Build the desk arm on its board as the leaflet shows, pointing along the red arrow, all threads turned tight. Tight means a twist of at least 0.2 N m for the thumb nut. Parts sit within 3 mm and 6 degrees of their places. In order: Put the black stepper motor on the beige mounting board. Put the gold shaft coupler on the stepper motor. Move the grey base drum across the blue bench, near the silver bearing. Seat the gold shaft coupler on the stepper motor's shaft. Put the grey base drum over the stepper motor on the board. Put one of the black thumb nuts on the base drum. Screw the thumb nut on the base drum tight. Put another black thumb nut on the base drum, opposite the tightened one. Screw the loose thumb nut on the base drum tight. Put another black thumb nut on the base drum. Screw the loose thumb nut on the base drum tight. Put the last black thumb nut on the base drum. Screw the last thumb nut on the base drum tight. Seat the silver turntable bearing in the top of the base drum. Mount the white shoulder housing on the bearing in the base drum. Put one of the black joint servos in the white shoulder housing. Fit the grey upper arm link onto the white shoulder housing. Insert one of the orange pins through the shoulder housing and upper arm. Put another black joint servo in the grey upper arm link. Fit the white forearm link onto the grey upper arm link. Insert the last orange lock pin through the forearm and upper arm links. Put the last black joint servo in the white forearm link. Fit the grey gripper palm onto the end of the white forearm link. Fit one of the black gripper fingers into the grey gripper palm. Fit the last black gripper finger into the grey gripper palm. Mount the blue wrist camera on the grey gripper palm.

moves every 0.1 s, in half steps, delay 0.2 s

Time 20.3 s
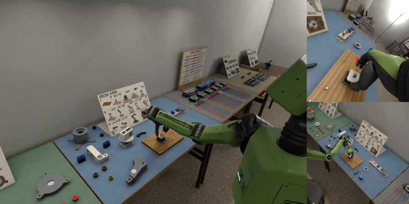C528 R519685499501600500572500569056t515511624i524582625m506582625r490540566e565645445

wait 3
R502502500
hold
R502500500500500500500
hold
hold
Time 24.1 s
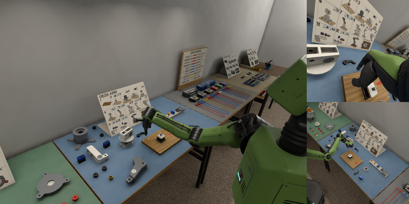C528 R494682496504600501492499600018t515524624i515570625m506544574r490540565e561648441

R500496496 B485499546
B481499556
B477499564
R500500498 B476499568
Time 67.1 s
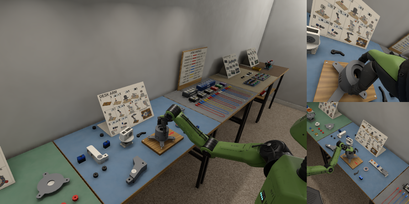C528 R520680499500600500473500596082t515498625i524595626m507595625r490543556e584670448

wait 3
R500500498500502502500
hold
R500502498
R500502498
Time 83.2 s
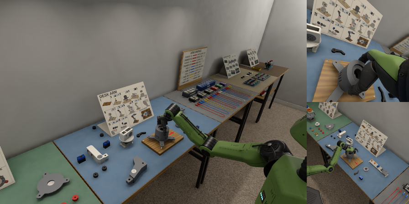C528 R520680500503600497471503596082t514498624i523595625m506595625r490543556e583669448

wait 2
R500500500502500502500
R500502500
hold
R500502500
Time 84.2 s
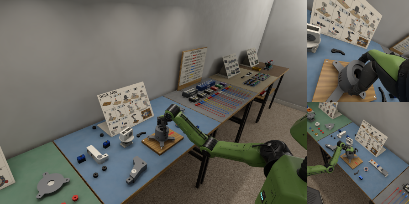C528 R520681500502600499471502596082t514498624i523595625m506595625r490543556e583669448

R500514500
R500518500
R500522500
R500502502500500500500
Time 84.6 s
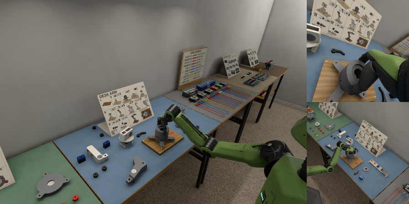C528 R520681500502600499471501596082t514498624i523595625m506595625r490543556e584670448

R500500502498500498500
R498502502
hold
Rt502536499i498481501
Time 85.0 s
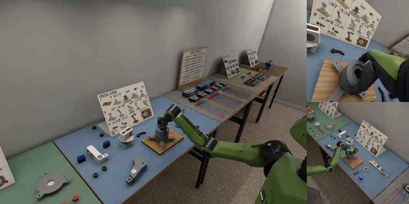C528 R521681500502600499471501596082t514498624i523595625m506595625r490543556e584670448

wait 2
R498504498496502498500
R496508498
R496510498496502498500
R496514498
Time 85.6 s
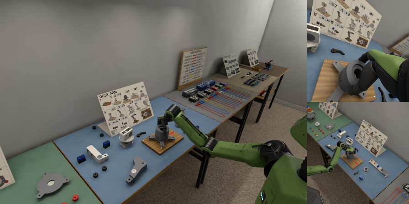C528 R521681500502600499471501596082t514498624i523595625m507595625r490543556e584669448

R496516500
R496518500
R496522500
R496526500
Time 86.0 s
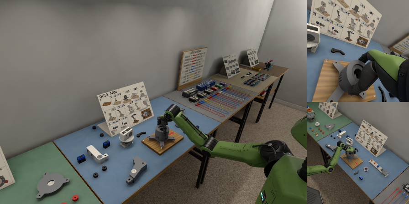C528 R520681500502600498472502596082t514498624i523595625m506595625r490543556e583669448

R496530500
R498502502498500498500
Rt502538498i499482501m499482499
hold
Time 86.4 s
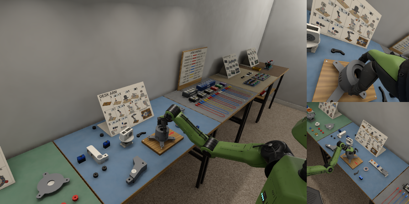C528 R520681500501600499472501596082t514498624i523595625m507595625r490543556e584670448

R496504498
hold
hold
R496512496496500498500
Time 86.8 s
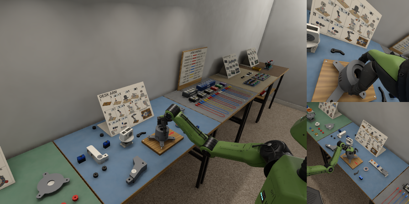C528 R520681500502600498472502596082t514498624i524595625m506595625r490543556e584669448

R496518494494500496500
R496508494
R496494496496500498500
hold
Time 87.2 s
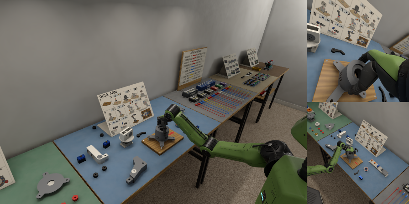C528 R520681500503600498472503596082t515499624i523596625m505596625r490543556e583669448

R496494498
hold
hold
hold
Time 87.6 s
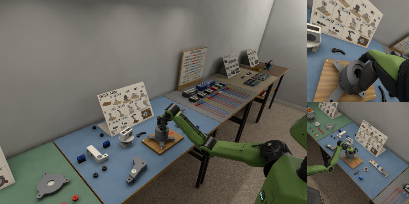C528 R520680499503600496472505596082t515499624i524596625m505596625r490543556e582668448

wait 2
R500498500
R500500500502500500500
R502500500504500502500
R502500500t501536498i498480501m501481498
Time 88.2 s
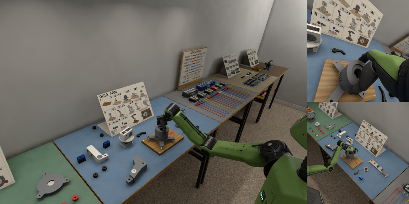C528 R520680499503600496472505596082t515499624i524596625m506596625r490543556e582668448

R502502500
R500504500
R500506500
R500508500
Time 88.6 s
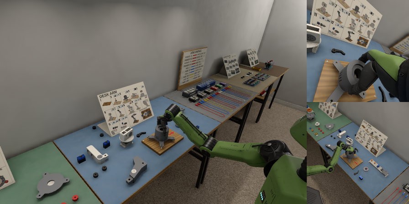C528 R520681499502600498472503596082t514499624i524596625m506596625r490543556e583669448

R500510500
R498512500
R498516500
R498520500
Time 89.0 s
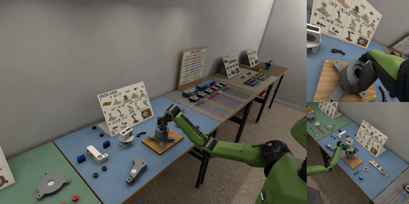C528 R520681499502600498472502596082t515499624i523596625m506596625r490543556e583669448

R498522500
R498502502500500500500
R496500502498500498500
hold
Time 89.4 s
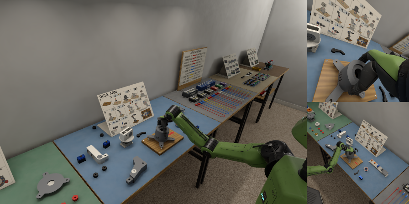C528 R521681499501600499472501596082t514499624i523595625m506595625r490543556e584670448

hold
hold
Rt500537498i499481501m501482499
hold
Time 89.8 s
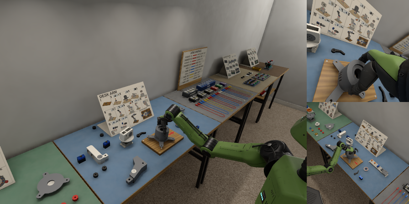C528 R520681499502600498472502596082t515499624i523595625m506595625r490543556e584670448

R498502498498498498500
R498500498
hold
R500500498
R500498498
R500498498
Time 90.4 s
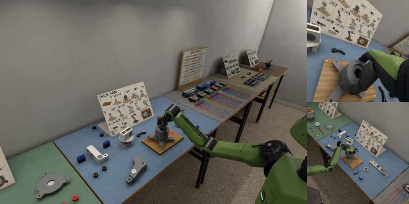C528 R520681499503600498472503596082t514499624i524595625m506596625r490543556e583669448

R500498498
hold
R500498498
R500496500
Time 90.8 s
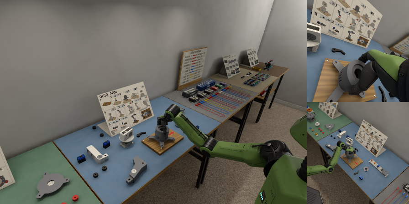C528 R520681499503600498472503596082t514499624i524595625m507596625r490543556e583669448

hold
Rt503537498i497481501
R500498500
R498498502
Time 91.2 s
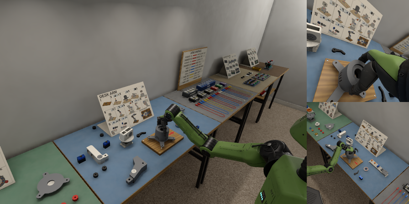C528 R520681499503600498471503596082t513499624i524595625m507596625r490543556e583669448

hold
hold
R500498500
hold
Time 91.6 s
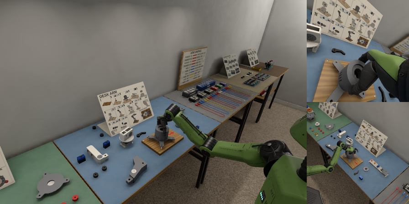C528 R520681499503600498471503596082t514499624i524596625m507596625r490543556e583669448

R500498502
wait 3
R500496498
R500498498
R502498496
hold
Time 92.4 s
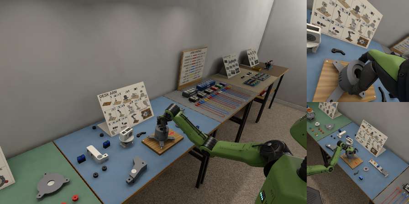C528 R520680500503600498471503596082t514499624i524596625m507596625r490543556e583669448

hold
hold
hold
R500512500
R500520502500502500500
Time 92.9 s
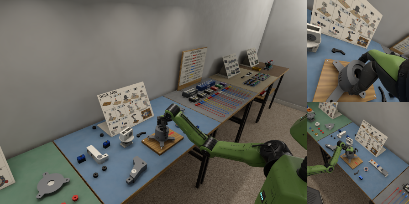C528 R520680499503600498471503596082t514499624i524596625m507596625r490543556e583669448

R500508500
R498494502
R496490502
hold
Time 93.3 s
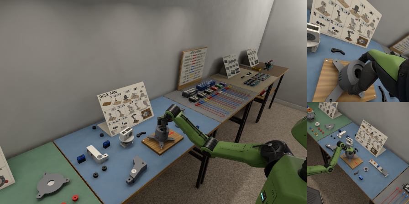C528 R521681499502600498472502596082t515499624i523596625m506596625r490543556e584670448

hold
hold
hold
hold
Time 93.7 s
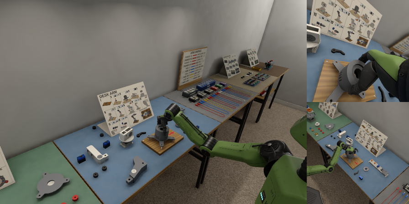C528 R520680499503600497472503596082t515499624i523596625m506596625r490543556e583669448

R500498498500500500500
hold
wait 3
R502500498500498498500
hold
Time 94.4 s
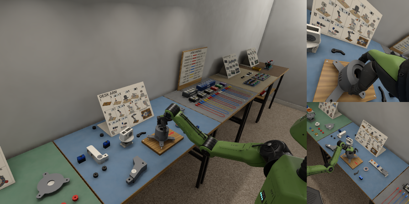C528 R520680499503600497472503596082t515499624i523596625m506596625r490543556e583669448

hold
R500502500
R500504500
R500506500
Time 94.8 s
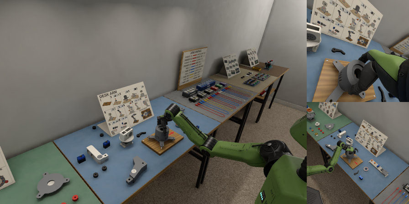C528 R520680499503600497471504596082t515499624i523596625m506596625r490543556e583669448

R500508498
R500510500
R498512500
R498514500
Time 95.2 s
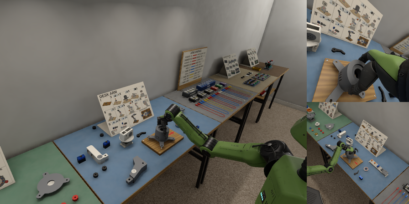C528 R521681499503600498471503596082t515499624i523596625m506596625r490543556e583669448

R498518500
R498522500
R496524500
R496502502498500500500
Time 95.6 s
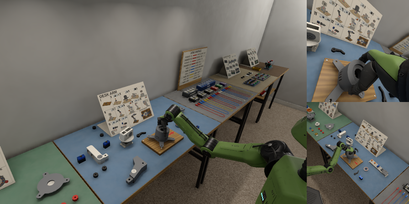C528 R521681499503600499471502596082t514499624i523596625m506596625r490543556e584670448

R494500502498500498500
hold
hold
R498504500
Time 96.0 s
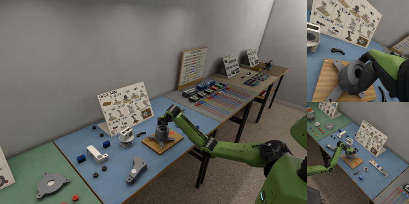C528 R521681500503600499472502596082t515499624i523595625m506595625r490543556e584670448

hold
R498504498498498498500
R498502498
hold
R498500496
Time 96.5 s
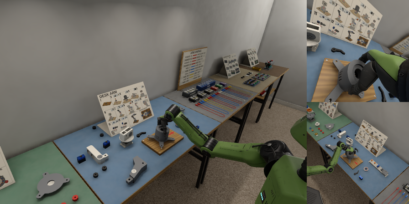C528 R521681499503600498471502596082t515499624i523596625m506596625r490543556e584670448

Rt500537498m502481499
hold
R500500498
hold
hold
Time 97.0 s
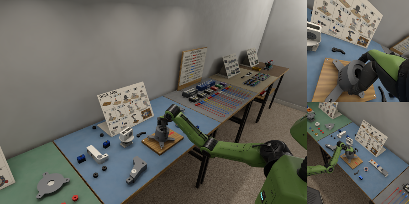C528 R521681499503600498471503596082t514499624i524596625m507596625r490543556e584670448

R498498498
hold
R498498498498500500500
R498500500
hold
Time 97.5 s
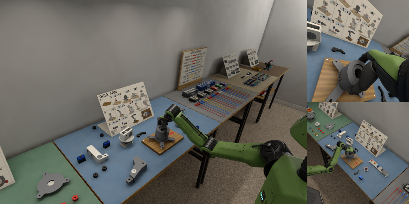C528 R521681499504600498471503596082t514499624i524596625m507596625r490543556e584670448

R498498502
hold
hold
R498500500
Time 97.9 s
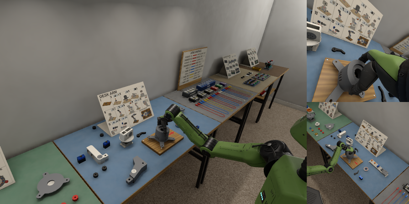C528 R521681499504600498471503596082t514499624i524596625m507596625r490543556e583669448

Rt503537498i497480501
R498498502
hold
R498500500
hold
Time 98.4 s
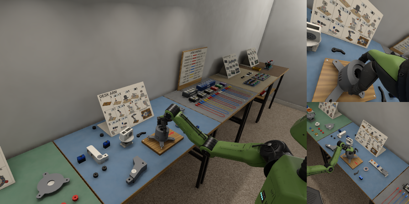C528 R520681499504600497471504596082t515499624i524595626m507596625r490543556e583669448

R500498498
hold
R500498498
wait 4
R500510500500500498500
R500516502498498498500
R500504502
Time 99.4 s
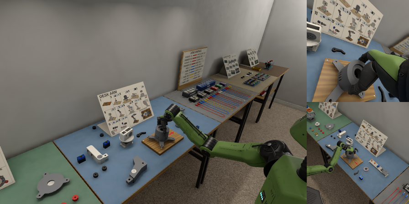C528 R520681499504600497471504596082t515499624i524595626m507596625r490543556e583669448

R498492502
R496490502
hold
hold
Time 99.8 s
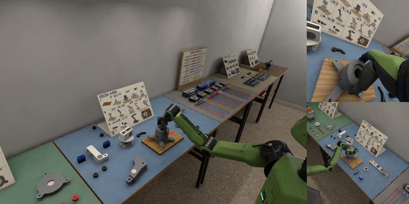C528 R521681500505600497470504595082t515499624i524595626m507596625r490543556e583669448

hold
hold
hold
hold
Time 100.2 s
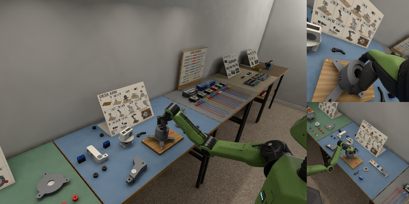C528 R520680500505600497470505595082t515499624i524595626m507596625r490543556e582668448

R500482498
R498468500500498500500
R498460500t500537498m501482498
R500462500500498500500
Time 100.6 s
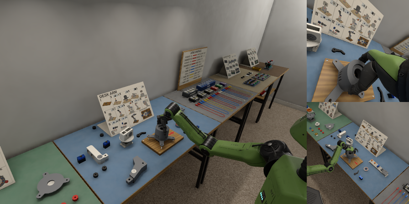C528 R520679500505600496470505595082t515499624i524595626m507596625r490543556e582668448

R500462500500498500500
R500460500
R500458500500498500500
R500456498500496500500
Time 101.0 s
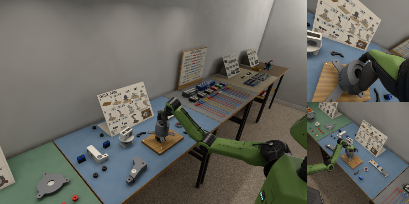C528 R520671500504600496468505595082t514499624i524595626m507596625r490543556e580663450

R502470498
hold
hold
hold
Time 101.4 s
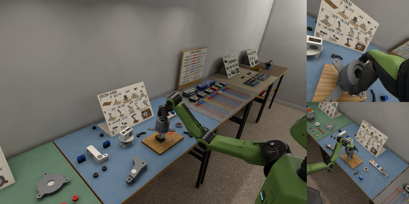C528 R520664500504600496467505594082t514499624i524595626m507596625r490543556e578659450

hold
R500498500
B507500507
B517500517
Rt503537498 B521500523
R492504499 B513500519
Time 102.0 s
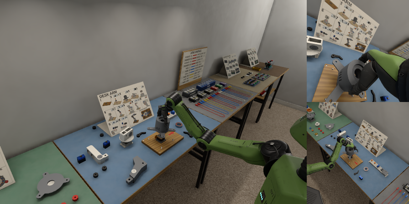C528 R520664500504600496466505594082t514499624i524595626m507596625r490543556e577659451

hold
hold
hold
hold
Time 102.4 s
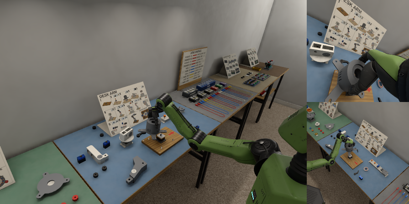C528 R506664496505600496462505592082t515499624i524595626m507596625r490543556e566659450

R494502500500500500500
hold
hold
R532510506504506496500 B500500500
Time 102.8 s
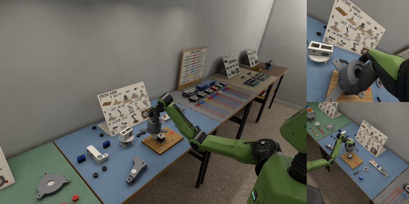C528 R507664496504600496462505592082t515499624i524595626m507596625r490543556e567659450

R557526514507514492500
R563548514507516490500
R547562509507510492500
R524566502504506494500
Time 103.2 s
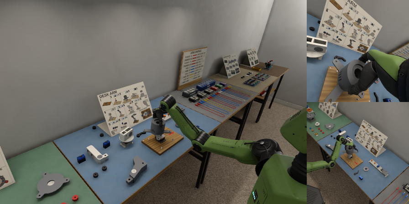C528 R515668498507600499468503595082t515499624i524595626m507596625r490543556e571662451

R508554499502502496500
R502530498t500537498
hold
hold
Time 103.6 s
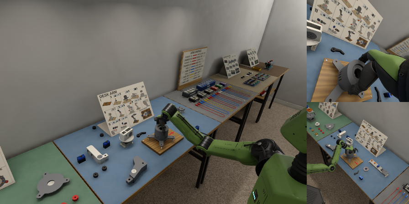C528 R519680499511599502472502596082t515499624i524595626m507596625r490543556e579670452

hold
hold
R500500500
hold
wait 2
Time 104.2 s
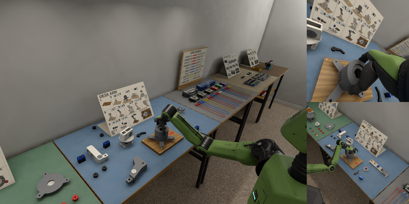C528 R519680499511599502472502596082t514499624i524595626m507596625r490543556e580671451

hold
R500500498500502500500
hold
R500502498500502500500
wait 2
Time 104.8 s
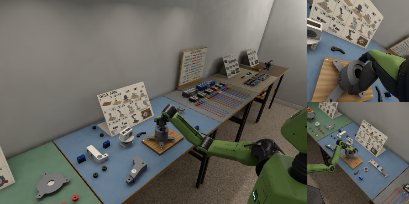C528 R519681499511599501472502596082t514499624i524595626m507596625r490543556e580671451

R500500500
Rt502537498
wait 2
R500502500
R500504500
R500508500498500498500
R498510500
R498512500
